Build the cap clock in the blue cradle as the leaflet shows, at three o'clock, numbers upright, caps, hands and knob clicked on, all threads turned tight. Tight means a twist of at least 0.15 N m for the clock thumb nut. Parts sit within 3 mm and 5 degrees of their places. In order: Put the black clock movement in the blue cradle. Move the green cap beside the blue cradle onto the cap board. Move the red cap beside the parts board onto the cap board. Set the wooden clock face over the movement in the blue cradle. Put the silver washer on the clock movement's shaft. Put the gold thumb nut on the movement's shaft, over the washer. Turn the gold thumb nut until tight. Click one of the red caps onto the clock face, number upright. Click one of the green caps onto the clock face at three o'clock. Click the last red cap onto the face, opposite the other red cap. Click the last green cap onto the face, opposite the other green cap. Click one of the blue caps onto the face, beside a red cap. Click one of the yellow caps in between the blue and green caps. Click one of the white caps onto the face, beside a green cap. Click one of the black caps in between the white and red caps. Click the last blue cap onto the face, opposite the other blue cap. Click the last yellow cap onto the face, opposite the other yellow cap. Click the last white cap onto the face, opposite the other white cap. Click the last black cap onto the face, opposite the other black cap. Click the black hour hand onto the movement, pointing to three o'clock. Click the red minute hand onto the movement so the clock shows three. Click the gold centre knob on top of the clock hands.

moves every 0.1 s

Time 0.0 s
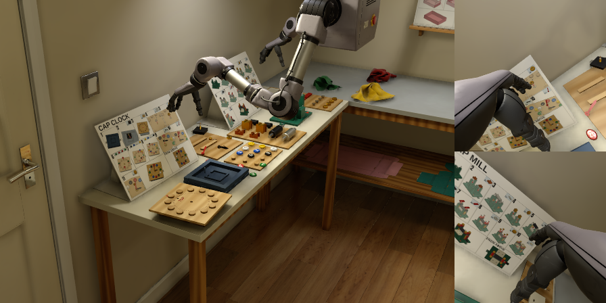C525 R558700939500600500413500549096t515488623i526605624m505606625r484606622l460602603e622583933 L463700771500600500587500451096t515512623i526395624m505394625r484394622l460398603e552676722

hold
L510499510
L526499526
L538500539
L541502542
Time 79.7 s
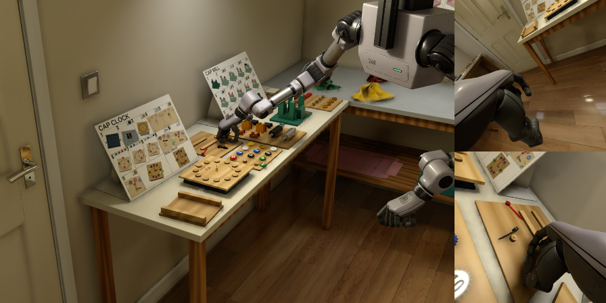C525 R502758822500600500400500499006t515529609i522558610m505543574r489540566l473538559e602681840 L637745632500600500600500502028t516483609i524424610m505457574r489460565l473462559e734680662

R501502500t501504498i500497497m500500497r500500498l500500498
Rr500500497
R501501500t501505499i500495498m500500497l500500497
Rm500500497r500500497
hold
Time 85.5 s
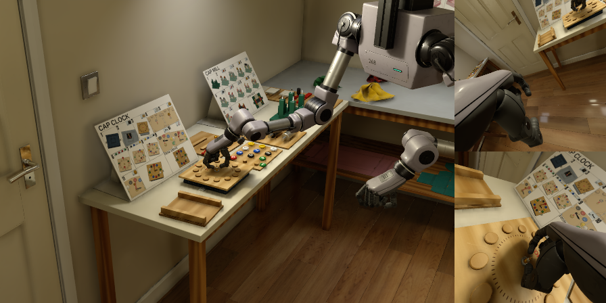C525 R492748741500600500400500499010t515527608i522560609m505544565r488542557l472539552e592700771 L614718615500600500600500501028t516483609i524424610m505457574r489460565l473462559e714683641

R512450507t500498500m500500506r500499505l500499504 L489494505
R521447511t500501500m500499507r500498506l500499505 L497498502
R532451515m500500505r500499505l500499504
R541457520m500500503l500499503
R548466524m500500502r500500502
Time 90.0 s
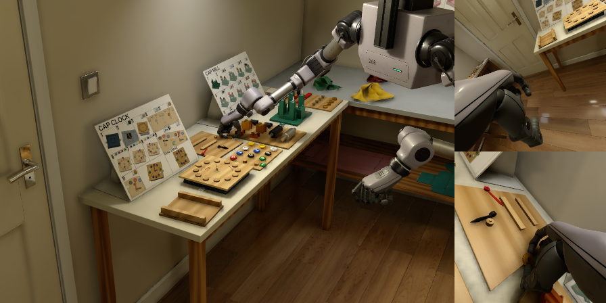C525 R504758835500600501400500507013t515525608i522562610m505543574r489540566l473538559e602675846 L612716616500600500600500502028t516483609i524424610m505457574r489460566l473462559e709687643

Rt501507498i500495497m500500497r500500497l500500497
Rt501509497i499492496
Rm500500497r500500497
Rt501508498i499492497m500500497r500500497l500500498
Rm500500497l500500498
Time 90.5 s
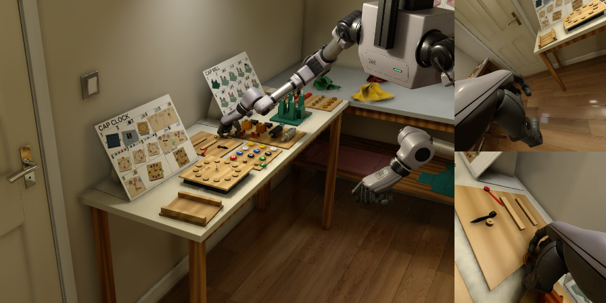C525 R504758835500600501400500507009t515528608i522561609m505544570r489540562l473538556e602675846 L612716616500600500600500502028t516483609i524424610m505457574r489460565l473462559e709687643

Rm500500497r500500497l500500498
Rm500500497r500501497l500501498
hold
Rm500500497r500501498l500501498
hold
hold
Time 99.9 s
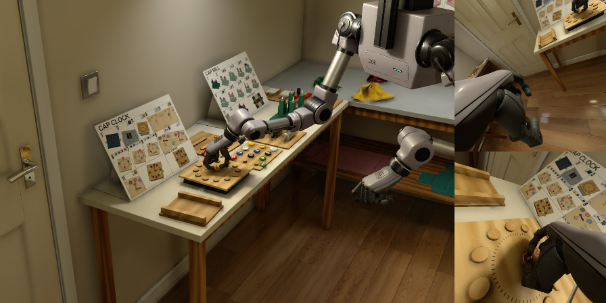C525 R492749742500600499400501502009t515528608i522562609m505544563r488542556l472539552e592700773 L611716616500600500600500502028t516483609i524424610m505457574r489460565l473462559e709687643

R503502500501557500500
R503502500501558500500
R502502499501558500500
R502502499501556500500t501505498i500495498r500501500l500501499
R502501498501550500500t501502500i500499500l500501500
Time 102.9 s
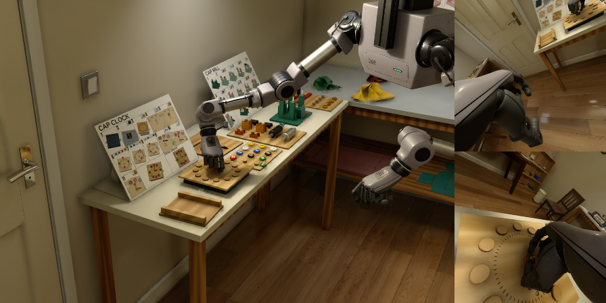C525 R492750740500600500529500404010t516528608i522562609m505544572r489540563l473538558e556675773 L612716616500600500600500502028t516483609i524424610m505457574r489460565l473462559e709687643

Rt500506498i499494498m500500497r500500497
R499500500500506500500m500500497l500500498
R499500501500519500500m500500497r500500497l500500498
R499500501500530500500t501507498i500493497m500500497r500500497l500500498
R499500501500537500500m500500497l500501498
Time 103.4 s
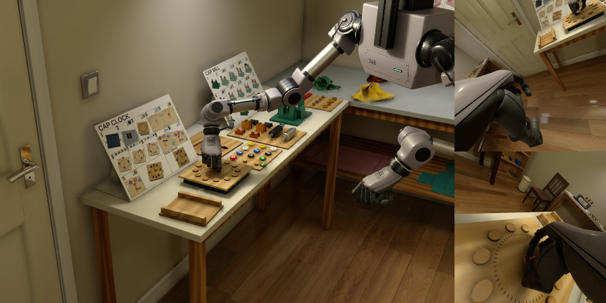C525 R492750740500600501499501400009t515528608i522561609m505544567r489540559l473538554e563683779 L612716616500600500600500502028t516483609i524424610m505457574r489460565l473462559e709687643

R499501502500546500500m500500497r500501497l500501498
R500501502500553500500
R500501503500557501500m500501498l500501498
R501501503500558501500m500501498r500501499
R501501503500558501500
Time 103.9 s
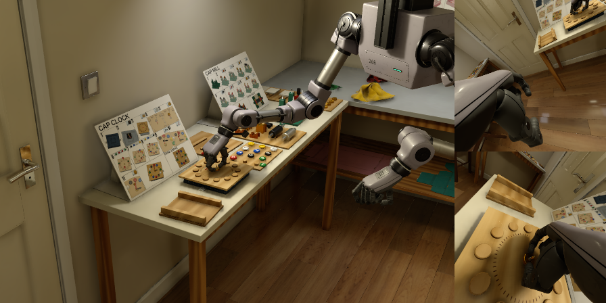C525 R492750741501600500416501446010t515528608i522562610m505545563r488542556l472539552e585698782 L612716616500600500600500502028t516483609i524424610m505457574r489460565l473462559e709687643

R501501502500557501500
R502501502501556501500
R502501502501557501500
R503501501501558500500
R503501501501557500500
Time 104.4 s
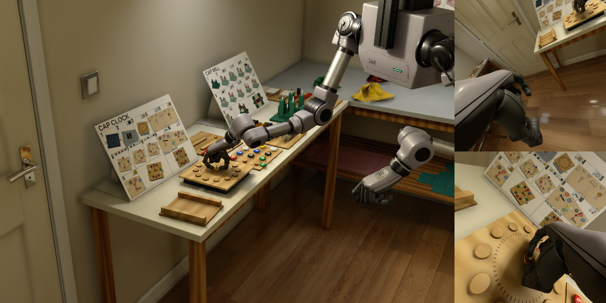C525 R492750742500600499410501544010t515529608i522562610m505545563r488542556l472539551e591698765 L611716616500600500600500502028t516483609i524424610m505457574r489460565l473462559e709687643

R503501500502558500500
R503501500502557500500t501504499i500495497r500501500l500501499
R503501500501549500500t500501500i500498499r500501500l500501500
R502501500501542499500t501500500i500501500r500499500l500499500
R502501500500532499500t500499500r500499500l500499501
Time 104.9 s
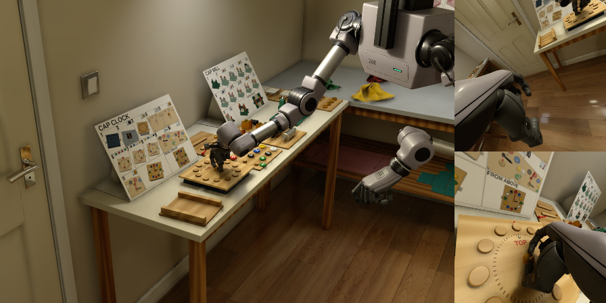C525 R493750741499600500473500596010t515528608i522562610m505545563r488543556l472540551e573682749 L611716616500600500600500502028t516483609i524424610m505457574r489460566l473462559e709687643

R502501500500504499500t500498500i500502500
R501501501500477499500
R502501502501463500500t500496500i500505500m500499503r500499502l500500502
R499499501500453500500i500505500r500499503l500499502
R498500501500446500500t500498500m500499504r500499504l500499503
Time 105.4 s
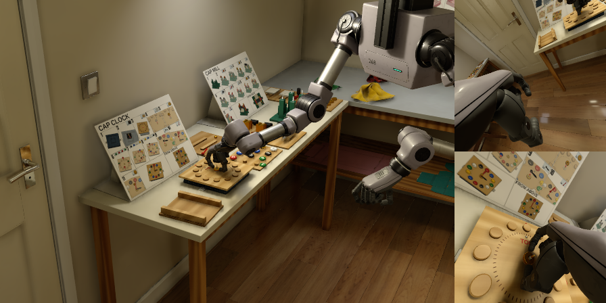C525 R493750741501600500432501574016t515524608i523568610m505544566r488541558l473539554e582690754 L612716616500600500600500501028t516483609i524424610m505457574r489460565l473462559e709687643

R498500502500443501500m500500506r500499505l500499504
R498499501500442501500m500500506r500500505l500499504
R497499499499443501500t500501501m500500505r500500505l500500504
R497499499499443501500m500500503
R498498499499443501500m500500502
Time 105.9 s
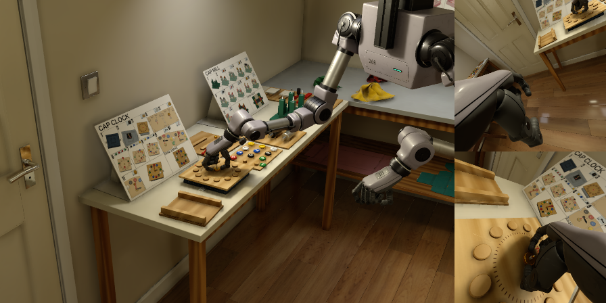C525 R492750742501600501403501478016t515525609i523569610m505543573r489540565l473538559e592700773 L612716616500600500600500501028t516483609i524424610m505457574r489460566l473462559e709687643

R498498499499443500500t500501500i500498500r500500501l500500501
R498498498499443500500t500504500i499495500m500500501
R498498498498442500500
R499499498498443500500i499495500
R499498498499445500500t500498500i499495500
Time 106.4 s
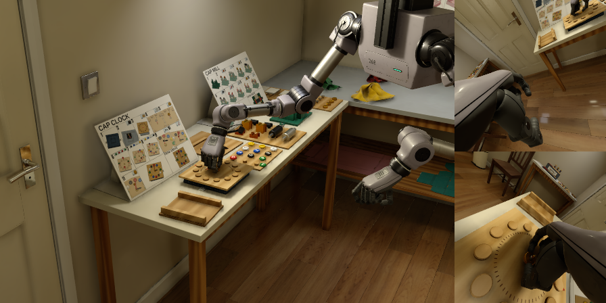C525 R492751741499600501470501404011t515528609i522563610m505543574r489540566l473538560e576693785 L612716616500600500600500502028t516483609i524424610m505457574r489460565l473462559e709687643

R499497498499452499500t500498499i500499499
R499498498499461499500t500502498i500498498m500500499r500500499l500500499
R500498499499467499500t501505498i500496497m500500497r500500497l500500497
R501498499499490499500t501506498i500495497
R500499500500517500500t501506499i500494498m500500497r500500497
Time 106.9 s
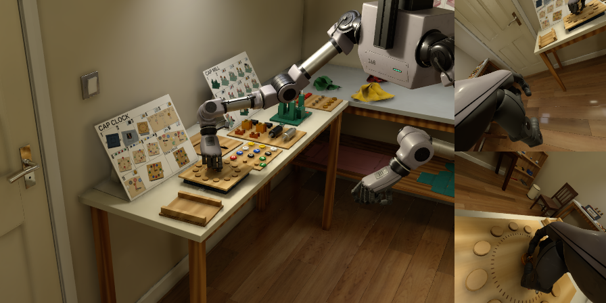C525 R491750740500600500517500401009t515528608i522561608m505543571r489540563l473538557e559678776 L611716616499600500600501501028t516483609i524424610m505457574r489460565l473462559e709687643

R502502502501533500500t500507498m500500497r500500497l500500498
R501502502500543500500m500500497l500500498
R501502502499551500500t502506498i499494498m500500497r500500497l500500498
R502502502499556500500m500500497r500501497l500500498
R502502502500557500500
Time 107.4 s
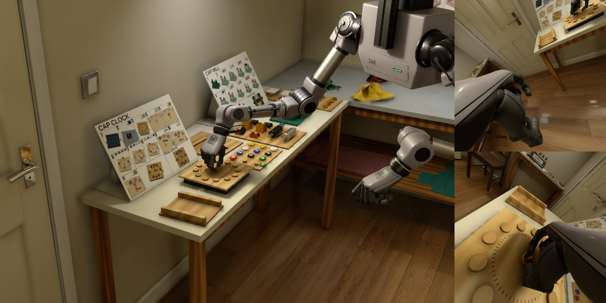C525 R491750741501600500436501423009t514529608i522561609m505543567r488541559l473538554e580695785 L611716616500600500600500502028t516483609i524424610m505457574r489460565l473462559e709687643

R502502502500557501500m500500497r500501498l500501498
R503502502500559501500
R503502501500558501500m500501498r500501498l500501498
R503502500501558501500
R503502500501557500500
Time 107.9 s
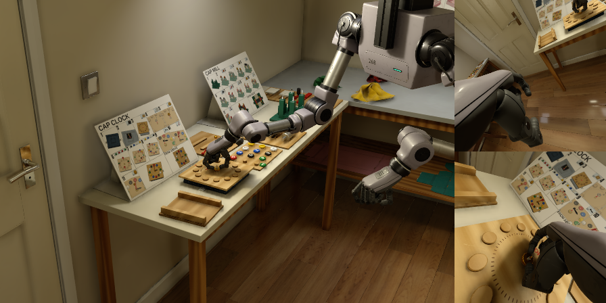C525 R492750742501600500402501517009t514528608i522561609m505544564r488542556l472539552e592700770 L612716616500600500600500502028t516483609i524424610m505457574r489460565l473462559e709687643

R503502499501558500500t502506498m500501499r500501499l500501499
R503502499501557501500
R503502499501557501500i499495498
R502501498501551500500t501503499i500498499
R501501498500544500500t500500501i500500501m500499501r500499501l500499501
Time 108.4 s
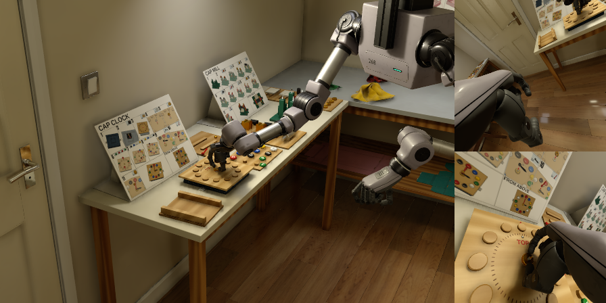C525 R493750742500600500460500592010t514528608i522561609m505545563r488543555l472540551e579688752 L611716616500600500600500502028t516483609i524424610m505457574r489460566l473462559e709687643

R501502498500538500500t500499500i500501500
R501501499501516499500t500498500i500501500
R501500500501486499500i500501500
R502501502500468500500t500498500i500503500m500500501r500500501
R500501502500457500500t501497500i501505500
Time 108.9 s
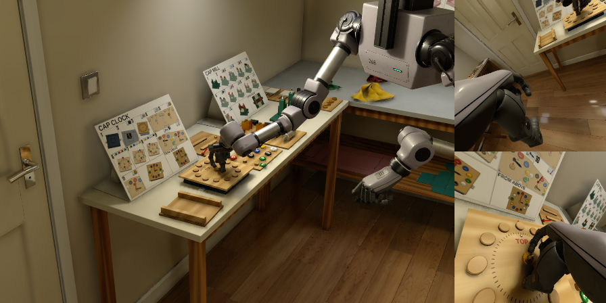C525 R493750742500600500461500592012t514526608i522563609m505544564r488542556l473539552e577685751 L612716616500600500600500501028t516483609i524424610m505457574r489460566l473462559e709687643

R497500501500449500500i501505500
R498499501500445501500m500500502r500499501l500500502
R498499501499443501500t500500501m500499505r500498505l500499504
R498499500499443501500t501501501i500500501m500500506r500498506l500499505
R497499499499443501500m500500506r500499506l500499505
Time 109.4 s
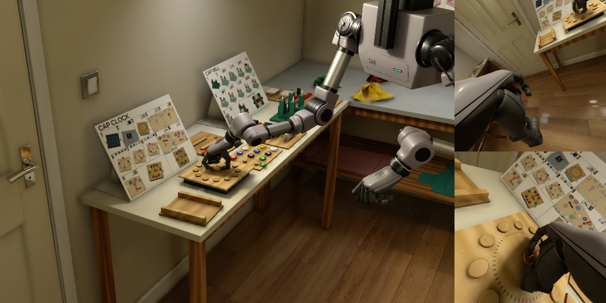C525 R492750742501600501402501518017t515524608i523568609m505543569r489540561l473538555e592699767 L612716616500600500600500501028t516483609i524424610m505457574r489460565l473462559e709687643

R497499499499442501500m500500504r500500504
R497498499499443500500m500500503r500500503l500500502
R498498498499443500500l500500501
R498498498498443500500
R499498498498442500500
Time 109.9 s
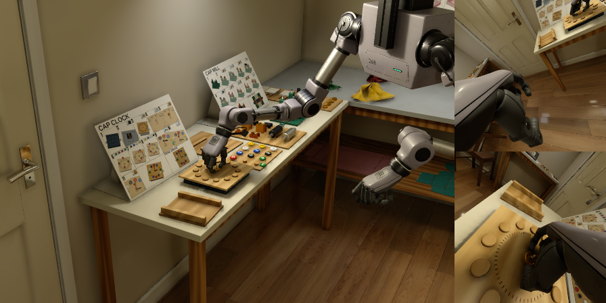C525 R492751741500600502444501417016t516525609i523568610m505544574r489540566l473538559e582696784 L612716616500600500600500502028t516483609i524424610m505457574r489460565l473462559e709687643

R499498498498444499500i500499500
R499498498499450499500t500504500i500496500
R499497498499459499500t500505500i500495500
R500498498499463499500i500495500
R500498498499472499500t500498500i500495500
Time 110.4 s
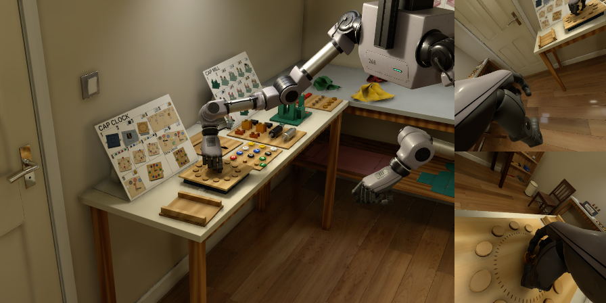C525 R492750740499600500522500402010t516528609i522563610m505544574r489540566l473538559e561680777 L612716616500600500600500502028t516483609i524424610m505457574r489460565l473462559e709687643

R501498498500485499500t500499499i500498499
R501499500500495499500t500503498i500497497m500500498r500500498l500500499
R501500501t501506497i500495496m500500497r500500497l500500497
Rt501503499i500498499m500500497
R500501500501507500500t501503499i500496499m500500497r500500497
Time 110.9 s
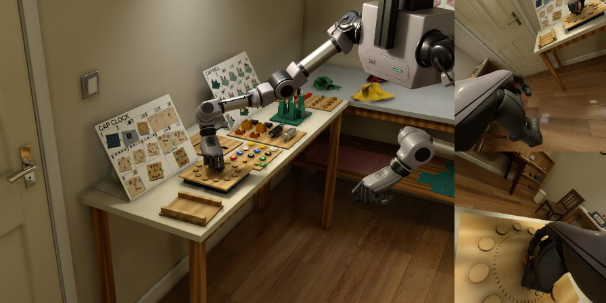C525 R492750740500600500529500404009t516528608i522561609m505544571r489540563l473538556e555674773 L612716616500600500600500502028t516483609i524424610m505457574r489460566l473462559e709687643

R499501501501520500500m500500497r500500497l500500498
R500501502500531500500t500504499m500500497l500501498
R500501502499537500500t500505499i500495499m500500497r500501498
R500501502500545500500
R500502502500552500500t501507498i499493497m500500497r500501498l500501498
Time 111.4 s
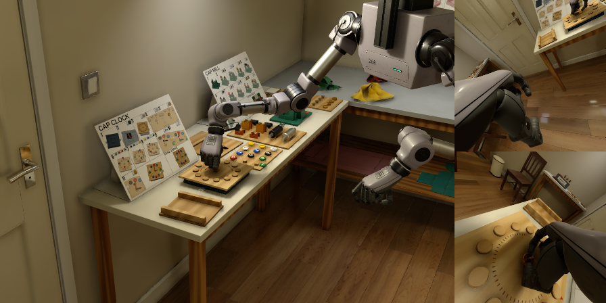C525 R491750741501600501464501407009t515528608i522561609m505544566r488541560l473539554e572690784 L611716616500600500600500502028t516483609i524424610m505457574r489460566l473462559e709687643

R501502502500557501500
R502502502500557501500m500501497r500501497l500501498
R502502502500557501500
R502502502500557501500
R503502501500557501500
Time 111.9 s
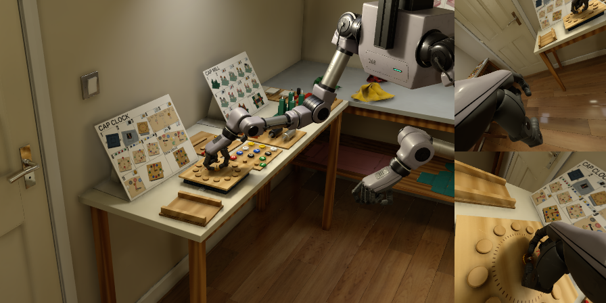C525 R492750742501600500404501474010t515528608i522561609m505545563r488542556l472540552e591700776 L612716616500600500600500502028t516483609i524424610m505457574r489460566l473462559e709687643

R503502501501558500500
R503502500501557500500
R503502500501557500500r500501499l500501499
R503502499501558500500
R503502499501555500500t501505498i500495498l500500499
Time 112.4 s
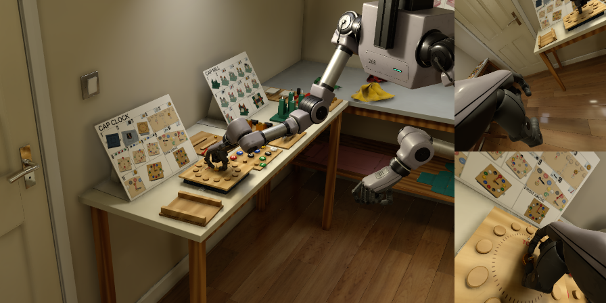C525 R492750742500600499429501570010t515528608i522561609m505545563r488543556l472541551e585693757 L612716616500600500600500502028t516483609i524424610m505457574r489460565l473462559e709687643

R503501499501549500500t501502500i500499500r500499501l500499500
R503502498501541499500t501500500i500501500l500499501
R502501498501533499500t500499500
R501501499501508499500t500498500i500501500
R501501501500481500500t500498500i500501500
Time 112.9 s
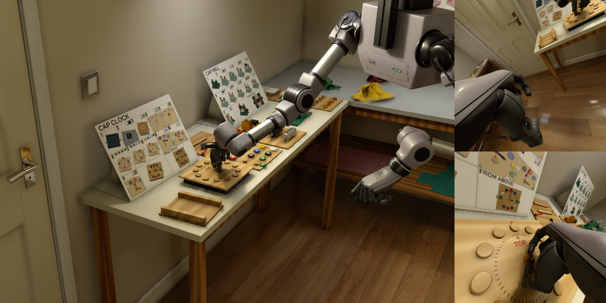C525 R493750741500600500477500597012t515527608i522563609m505545563r488542557l472540552e570678747 L611716616500600500600500502028t516483609i524424610m505457574r489460565l473462559e709687643

R503502502500465500500t500496500i500505500m500499502r500500502l500500502
R500500502500456500500i500506500m500499503r500499503l500499502
R497499500500447500500t500498500
R498500501500444500500m500500505r500499504l500499503
R499500501500442501500m500500506r500499505l500499504
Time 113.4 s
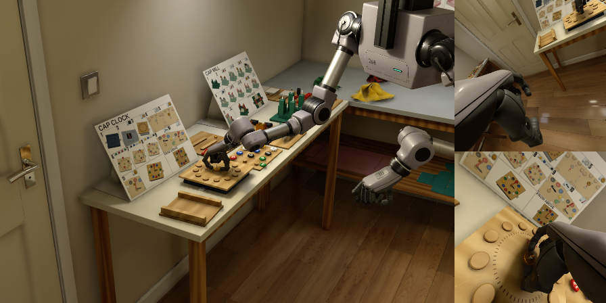C525 R493750742501600500410501544017t515524608i523569609m505544568r489541561l473538555e588696761 L612716616500600500600500501028t516483609i524424610m505457574r489460565l473462559e709687643

R498499500499442501500m500500506r500499505l500499504
R497499500499442501500t501501501m500500504l500499503
R497499500499443501500m500500503r500500502
R498499499499444500500i500499500l500500501
R498498498499443500500t500504500i500496501
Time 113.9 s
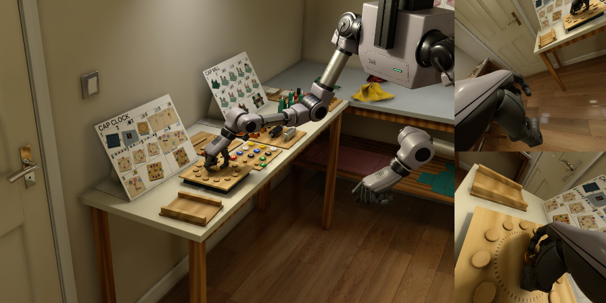C525 R492751741500600502417501444016t516525609i523568609m505544574r489540566l473537559e589699779 L612716616500600500600500501028t516483609i524424610m505457574r489460566l473462559e709687643

R498497497499443500500t500507500i499492501
R499498498498442499500t500504500i500495500
R499498498498443499500t500498500i500495500
R498498498498451499500t500498499i500498499
R499498498499459499500t500502498i500496497m500500498r500500498l500500498
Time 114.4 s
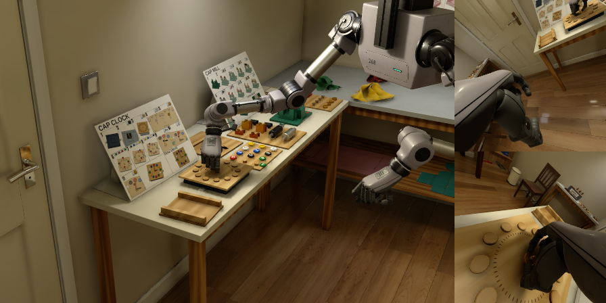C525 R492751740499600501493501400011t516527609i522562610m505544574r489540566l473538559e567687781 L612716616500600500600500502028t516483609i524424610m505457574r489460565l473462559e709687643

R500499499500465499500t500506497i499494496m500500497r500500497
R501498499500483499500i500495497m500500497l500500497
R500498500500510500500t500507498i499494498m500500497r500500497
R501501502500528500500t500506499m500500497r500500497l500500498
R501501502500538500500t501504500i500497500m500500497l500500498
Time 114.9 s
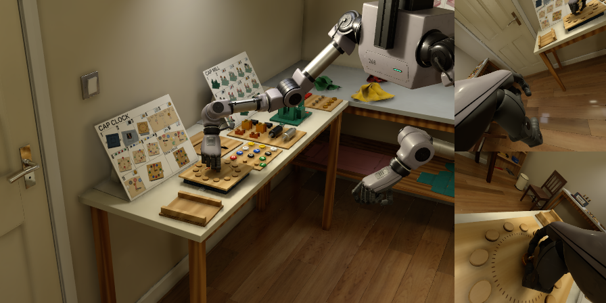C525 R491750740500600501496501400009t514528608i522561609m505544569r489540561l473538556e564684780 L612716616500600500600500501028t516483609i524424610m505457574r489460565l473462559e709687643

R501501502500547500500t502504499i500496499m500500497r500500497l500500498
R501502502499555500500t502505498i500495498m500500497l500501498
R502502502499558500500t502506498m500500497r500501497l500501498
R502502502499557500500i500494498m500500497l500501498
R502502501500558501500l500501498
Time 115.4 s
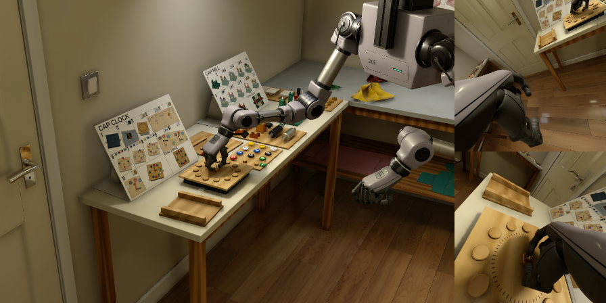C525 R491750741501600500414501449009t515529608i522561609m505544564r488541557l473539552e586698782 L612716616500600500600500502028t516483609i524424610m505457574r489460566l473462559e709687643

R503502501501557501500m500501498r500501499
R503502501501557501500l500501499
R503502500501559501500
R503502500501559500500r500501499
R503502499500558500500
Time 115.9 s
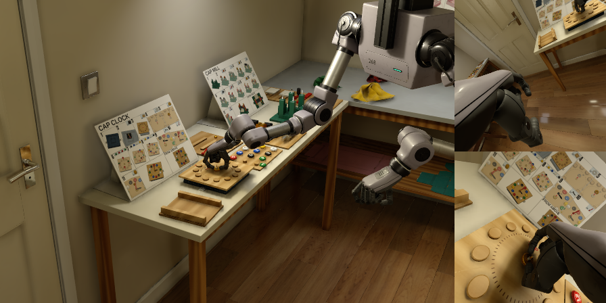C525 R492750742501600499413501549009t515528608i522561609m505545563r488542556l472540551e590697764 L612716616500600500600500502028t516483609i524424610m505457574r489460565l473462559e709687643

R503502499501557500500
R502502498501554500500t501504499i500496499
R502502498501546500500t500501500i500499500
R502502498501541500500t501500500i500501500
R502502499501529500500t501499500
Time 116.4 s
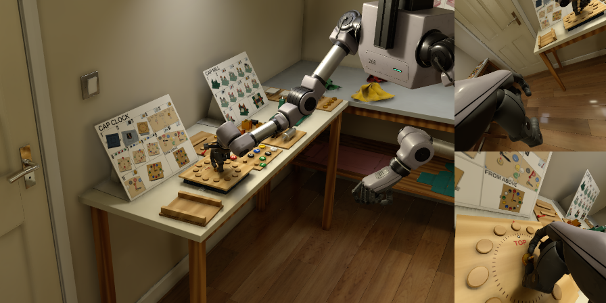C525 R493750741499600500474500597010t514528608i522561609m505545563r488543555l472540551e573681748 L612716616500600500600500502028t516483609i524424610m505457574r489460565l473462559e709687643

R501501500500501499500t501498500i500501500
R501501501500477499500t500498500i500502500
R501501502500464500500t500495500i500505500
R499500500500454500500t500497500i500505500
R498500501500447501500m500500501r500499501
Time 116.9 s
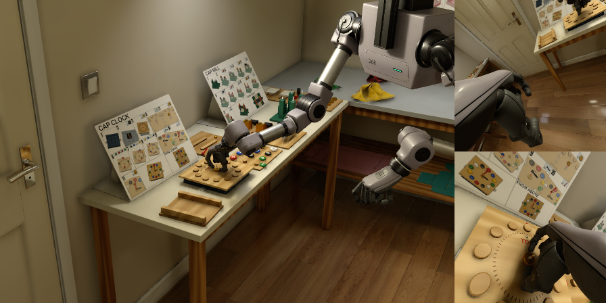C525 R493750741501600500439501579017t515524608i523566609m505545563r488543555l472540551e582691755 L612716616500600500600500501028t516483609i524424610m505457574r489460565l473462559e709687643

R498500501500444501500i500502500m500499505r500499505l500499504
R498499501500442501500t500501500m500500506r500499506l501498505
R497499500499443501500t501501500m500500506r500500506l501498506
R497499499499443500500m500500506r500499505l500499504
R498499499499444500500m500499505r500499504l500500503
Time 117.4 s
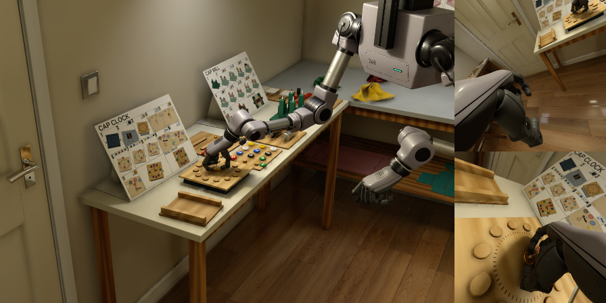C525 R492751742501600502403501477017t516524608i523568609m505544572r489541564l473538558e592700773 L612716616500600500600500501028t516483609i524424610m505457574r489460565l473462559e709687643

R498499498499442500500r500499503l500500502
R498499498498444500500
R498498498498444500500
R499498498499443499500
R499498498499445499500t500502500i500498500
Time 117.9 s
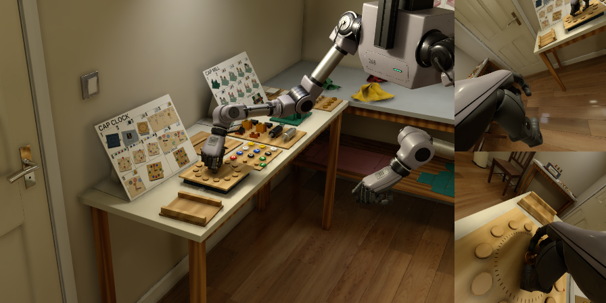C525 R492751741499600502461502408016t516525608i523568609m505543574r489540566l473538559e576693784 L612716616500600500600500502028t516483609i524424610m505457574r489460566l473462559e709687643

R499498498498453499500t500505500i500495500
R500498498498460499500
R500498498499465499500i500495500
R501498498500477499500t500498500i500499500
R501498498500490499500t500500499i500498498m500500499r500500499l500500499
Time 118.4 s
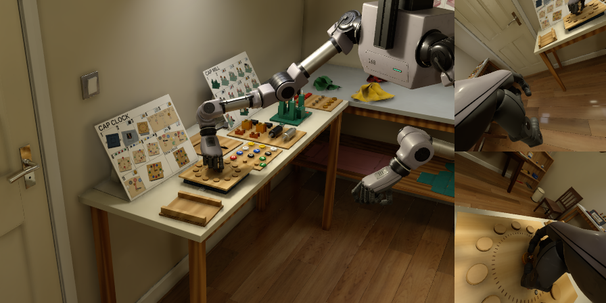C525 R492750740499600500528500404011t516527608i522563610m505543574r489540566l473538559e557676774 L611716616500600500600500502028t516483609i524424610m505457574r489460565l473462559e709687643

R502500500t500502499i500497498m500500497r500500497l500500498
Ri500498499l500500497
Rt501504500i500497500m500500497r500500497
Ri500497499m500500497r500500497l500500498
R499500500500505500500i500496499m500500497l500501498
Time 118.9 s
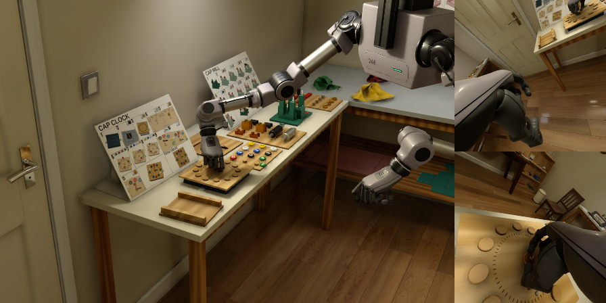C525 R492750740500600500528500404009t516528608i522561609m505544569r489540561l473538556e556674773 L612716616500600500600500502028t516483609i524424610m505457574r489460565l473462559e709687643

R499501501500518500500t500504499m500500497r500501498
R500501501500530500500
R501501502500536500500
R500502502500543500500t501505498i500495498l500501499
R500502502500553500500t502506498i500494498m500501499r500501499l500501498
